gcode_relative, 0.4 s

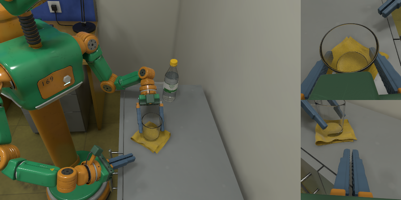R 458 30 50, 19 90 -39, 98 -20 1, 4. L 429 179 48, 61 -53 -59, -65 -76 1, 75. Camera 761 -264 738, -45 57 -69, 76 65 5

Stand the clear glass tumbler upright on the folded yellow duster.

T1 G91 G1 X-0.1 Y0.1 Z-0.6 A0.0 B0.0 C0.0 S7.0
T2 G91 G1 X0.0 Y0.0 Z0.0 A0.0 B0.0 C0.0 S80.0
